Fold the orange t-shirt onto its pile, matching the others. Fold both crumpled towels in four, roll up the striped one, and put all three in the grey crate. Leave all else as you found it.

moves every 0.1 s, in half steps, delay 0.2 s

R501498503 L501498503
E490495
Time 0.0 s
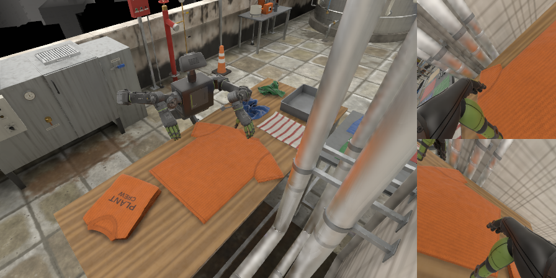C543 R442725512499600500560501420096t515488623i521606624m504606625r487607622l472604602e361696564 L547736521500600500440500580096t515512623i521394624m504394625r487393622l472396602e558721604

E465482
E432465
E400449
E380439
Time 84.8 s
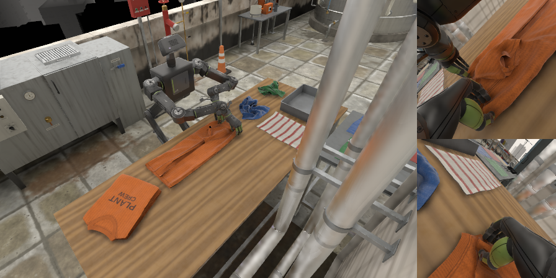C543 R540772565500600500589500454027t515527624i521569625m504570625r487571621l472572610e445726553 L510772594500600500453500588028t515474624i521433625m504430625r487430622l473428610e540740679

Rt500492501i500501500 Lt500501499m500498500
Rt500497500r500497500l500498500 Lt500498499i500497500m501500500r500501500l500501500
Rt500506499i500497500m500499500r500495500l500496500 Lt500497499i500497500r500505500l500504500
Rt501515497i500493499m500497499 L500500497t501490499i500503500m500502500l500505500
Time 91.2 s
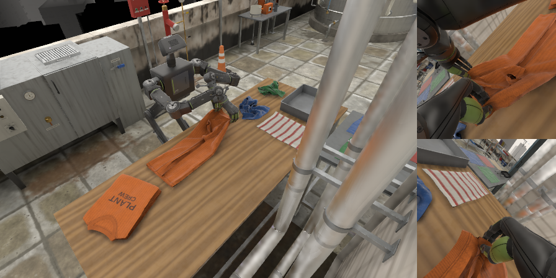C543 R533738559500600500589500454001t516541623i521558626m504557625r487553622l472553610e441709546 L505738587500600500453500588001t516458623i521440626m504443625r487447622l472445610e542720660

R479450473 L472450480e497426475
R478452472 L472452480e492434472
R476452473e490484493 L470452479e486450469
R475456472e480480489 L470458476e483454469
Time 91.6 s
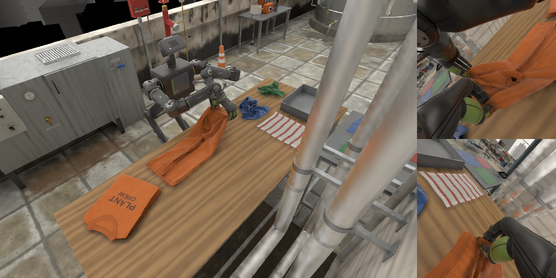C543 R530730554500600500589500454001t516541623i521558626m504557625r487553622l472553610e438706545 L500730584500600500453500588001t516458623i521440626m504443625r487447622l472445610e541709655

R473464470 L469462474e482450473
R472458469 L468458473
R469464469 L466464471
R469464466 L466466469e472458469
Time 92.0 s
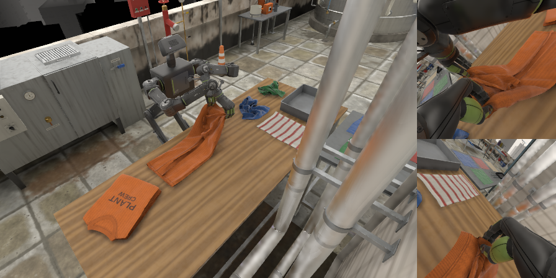C543 R523720547500600500589500454001t516541623i521558626m504557625r487553622l472553610e433700541 L493720577500600500453500588001t516458623i521440626m504443625r487447622l472445610e536695647

R468466464 L463468469e469438477
R466468466 L465468470e468438481
R471476473 L469476474e473462481
R480482480 L478482480e479482481
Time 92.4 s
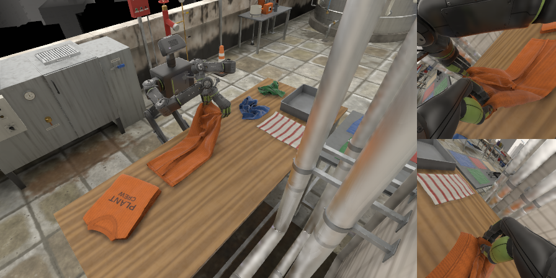C543 R516713539500600500589500454001t516541623i521558626m504556625r487553622l472553610e427698538 L486713570500600500453500588001t516458623i520440626m504443625r487447622l472445610e529684641

R490490490 L489492491
R499496499500500500500
L501498504
hold
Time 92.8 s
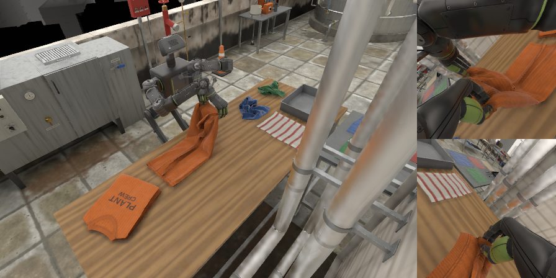C543 R514711535500600500589500454001t516541623i521558626m504556625r487553622l472553610e425697537 L483711566500600500453500588001t516458623i520440626m504443625r487447622l472445610e526681638

hold
hold
R500498506 L499498504
L500498506
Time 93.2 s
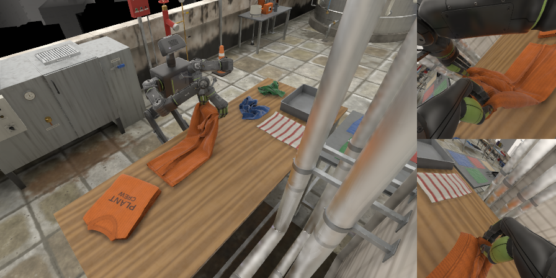C543 R514711535500600500589500454001t516541623i521558626m504556625r487553622l472553610e425697537 L483711566500600500453500588001t516458623i520440626m504443625r487447622l472445610e526681638

R501498504
hold
hold
hold
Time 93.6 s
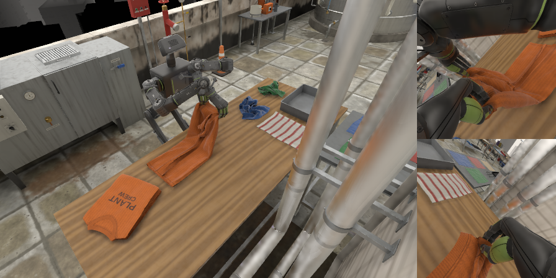C543 R514711536500600500589500454001t516541623i521558626m504556625r487553622l472553610e425697537 L483711567500600500453500588001t516458623i520440626m504443625r487447622l472445610e527682639

hold
B500498500
B500491500
B500481500
B500472500
B500463500
